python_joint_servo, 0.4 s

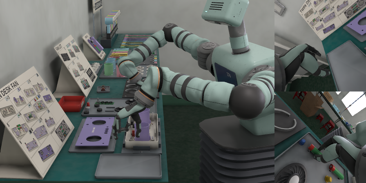R joints 91 100 -100 108 -97 111 -3, 342 -429 19, 0 0 -100, -97 26 0, 6, tips 13 27 105, 13 54 105, 6 36 57. L joints 89 76 -64 115 90 -87 90, 569 218 132, 0 0 -100, -100 0 0, 36, tips 13 -6 104, 13 -73 105, 5 -36 62. Torso joints 151. Base. Camera 781 1331 618, -21 -93 -29, -98 22 -1
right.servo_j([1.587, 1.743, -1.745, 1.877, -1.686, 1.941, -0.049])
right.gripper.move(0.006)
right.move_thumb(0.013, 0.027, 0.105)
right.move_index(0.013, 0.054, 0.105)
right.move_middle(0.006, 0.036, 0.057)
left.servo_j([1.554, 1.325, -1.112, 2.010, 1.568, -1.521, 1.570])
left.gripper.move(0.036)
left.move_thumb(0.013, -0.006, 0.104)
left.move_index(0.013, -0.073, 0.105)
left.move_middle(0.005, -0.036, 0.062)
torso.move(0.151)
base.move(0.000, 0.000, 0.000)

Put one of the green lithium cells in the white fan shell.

right.servo_j([1.676, 1.790, -1.698, 1.914, -1.764, 2.134, -0.135])
right.gripper.move(0.000)
right.move_thumb(0.013, 0.033, 0.103)
right.move_index(0.014, 0.048, 0.103)
right.move_middle(0.006, 0.036, 0.056)
left.move_middle(0.005, -0.037, 0.062)
